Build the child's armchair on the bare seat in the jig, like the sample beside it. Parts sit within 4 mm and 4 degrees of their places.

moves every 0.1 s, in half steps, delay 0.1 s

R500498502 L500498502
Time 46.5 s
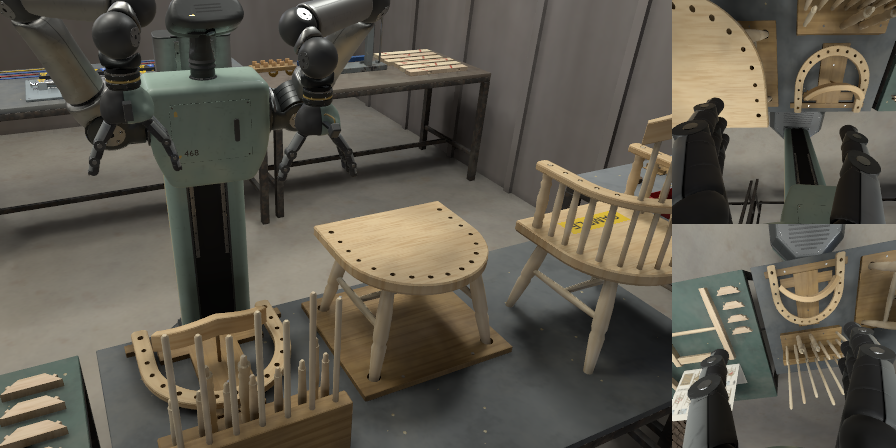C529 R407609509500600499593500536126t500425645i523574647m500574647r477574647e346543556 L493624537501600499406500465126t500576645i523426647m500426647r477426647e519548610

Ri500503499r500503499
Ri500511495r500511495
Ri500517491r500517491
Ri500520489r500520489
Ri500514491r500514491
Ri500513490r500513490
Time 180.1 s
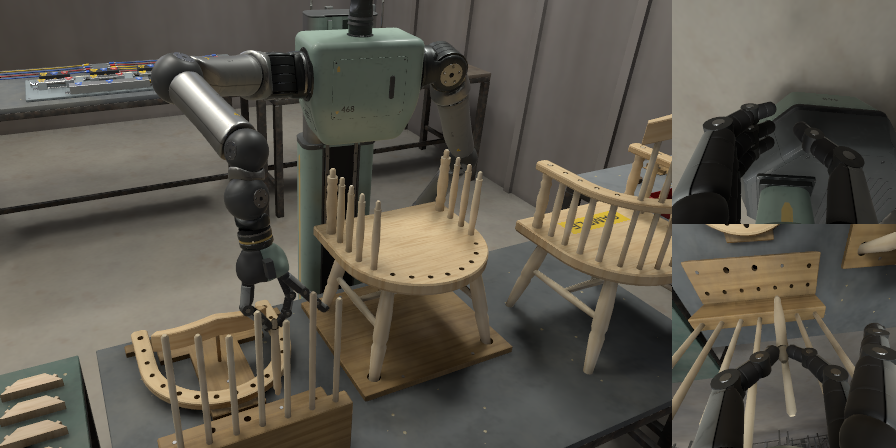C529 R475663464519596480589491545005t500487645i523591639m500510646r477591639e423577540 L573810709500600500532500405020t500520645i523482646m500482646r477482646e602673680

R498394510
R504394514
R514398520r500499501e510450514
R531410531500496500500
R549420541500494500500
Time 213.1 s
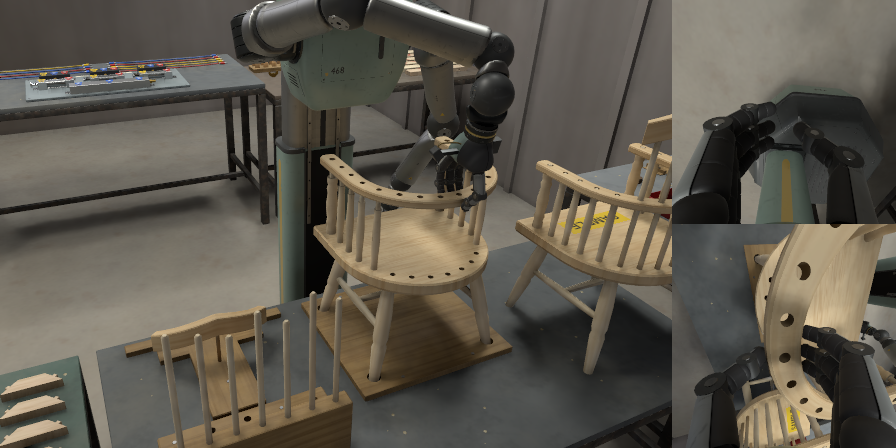C529 R566629523491597521457477588035t500472644i523527647m500525647r477527647e505539539 L553784710500600500543500410020t500520645i523482646m500482646r477482646e585647686

R496518500
R496516502
hold
hold
hold
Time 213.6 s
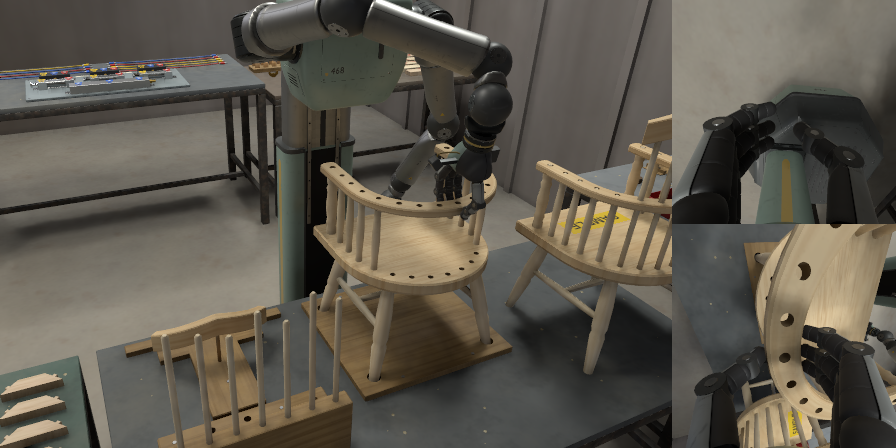C529 R566634522492597521457478588035t500472644i523527647m500524647r477527647e505542538 L553784710500600500543500410020t500520645i523482646m500482646r477482646e585647686

R496502502
R496508500
R496512500502500502500
R496512502500500500500t500516496i500489497m500490497r500489497
Rt500506499i500496499m500497499r500496499
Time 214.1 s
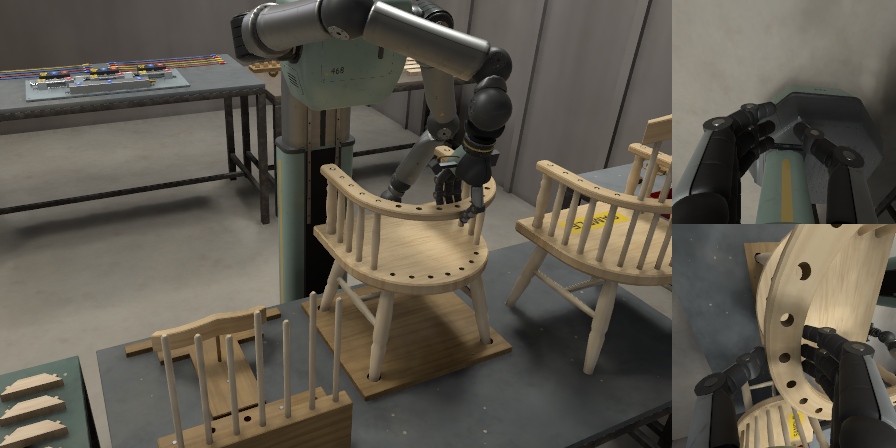C529 R566636522491598520458478588035t500472644i523526647m500524646r477526647e505543538 L553784710500600500543500410020t500520645i523482646m500482646r477482646e585647686

Rt500500499i500501500m500501500r500501500
Rt500500499i500502500
Rt500500499m500501500r500502500
Rt500499500i500501500m500501500
Rt500498500i500503500m500504500r500503500
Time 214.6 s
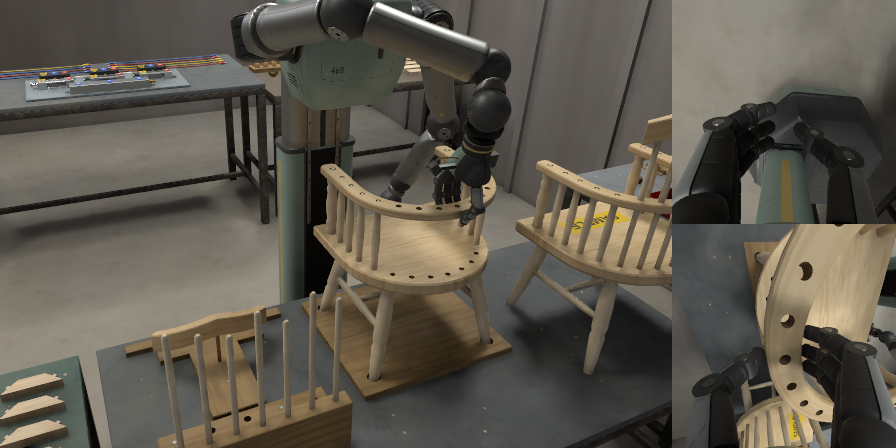C529 R566637522491597521457478588039t500469644i523529647m500526646r477528647e505544537 L553784710500600500543500410020t500520645i523482646m500482646r477482646e585647686

Rt500495500i500506500m500508500r500505500
Rt500494501i500504500m500507500
Rt500496501m500504500r500503500
R496496502i500501500m500502500r500502500
R496480502t500496500i500504500m500504500r500505500
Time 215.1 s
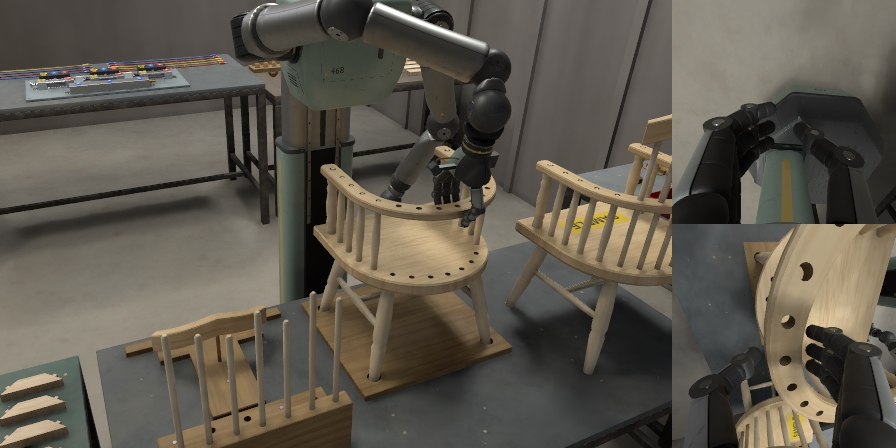C529 R566637522491597521457478588051t500464645i523533647m500533646r477533647e505544537 L553784710500600500543500410020t500520645i523482646m500482646r477482646e585647686

R498460500i500505500m500505500r500505500
R498440500
R498430502
R498438502e504460524
R496456502e504464522
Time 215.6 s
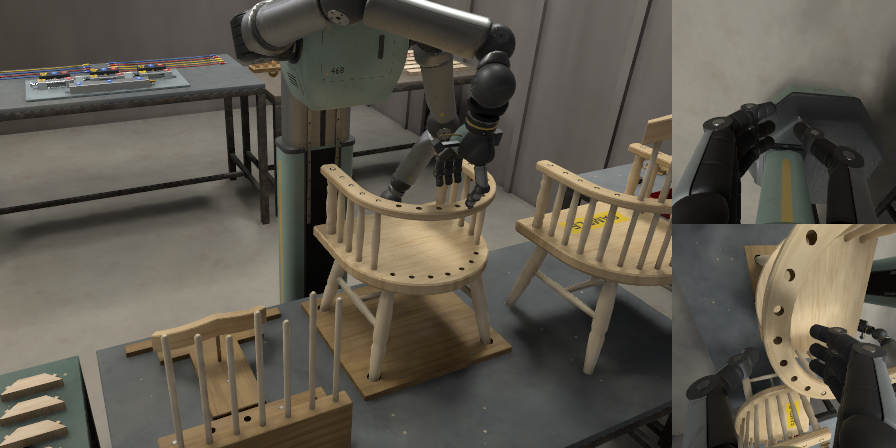C529 R566623522492598521457478588059t500461645i523537647m500537646r477537647e504537540 L553784710500600500543500410020t500520645i523482646m500482646r477482646e585647686

R496476502
hold
hold
hold
hold
